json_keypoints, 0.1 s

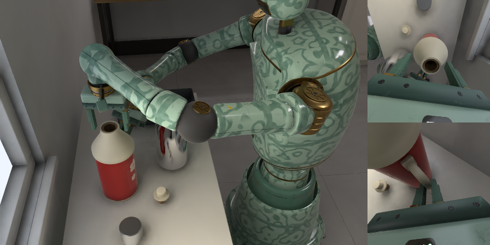R 620 58 838, 38 58 -72, 84 -54 0, 13. L 615 183 1022, -1 1 -100, 99 -11 -2, 80. Base. Camera 441 942 1688, -3 -75 -66, -100 4 0
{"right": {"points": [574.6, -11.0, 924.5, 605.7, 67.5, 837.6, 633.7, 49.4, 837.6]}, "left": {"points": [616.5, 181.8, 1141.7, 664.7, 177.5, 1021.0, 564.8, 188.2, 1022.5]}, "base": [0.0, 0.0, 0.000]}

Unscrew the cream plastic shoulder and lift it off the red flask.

{"right": {"points": [574.5, -10.7, 924.7, 611.5, 64.0, 837.8, 628.3, 53.2, 837.9]}, "left": {"points": [626.3, 159.7, 1121.4, 675.6, 156.7, 1001.1, 575.5, 165.0, 1001.8]}, "base": [0.0, 0.2, 0.000]}
